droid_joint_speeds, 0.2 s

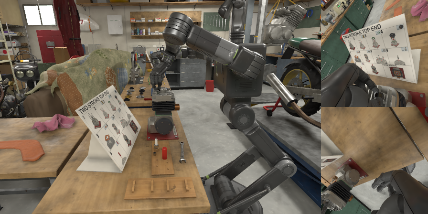R joints 103 71 -109 82 -32 88 -101, 411 -304 264, -26 97 0, 2 1 -100, 66, tips 15 6 124, 24 87 125, 6 88 126, -10 40 66, -21 39 59. L joints 119 6 -106 106 87 -98 136, 413 5 254, 0 0 -100, -75 -66 0, 1, tips 16 -35 124, 16 -58 125, 6 -44 69, -9 -40 61, -21 -40 55. Torso joints 295. Base. Camera 364 1035 499, 3 -94 -33, -100 -3 -2

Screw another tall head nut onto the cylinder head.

[-0.01, 0.00, 0.00, -0.01, 0.00, 0.00, -0.01, 0.31, 0.000, 0.000, 0.000, 0.000, 0.000, 0.000, 0.000, 0.000, 0.000, 0.000, 0.000, 0.000, 0.000, 0.000, 0.000, -0.02, 0.65, 0.02, 0.69, -0.82, 0.95, -1.61, 1.00, 0.000, 0.000, 0.000, 0.000, 0.000, 0.000, -0.001, -0.001, -0.009, 0.000, 0.000, -0.014, -0.002, 0.001, -0.008, 0.005, 0.000, 0.000, 0.00]
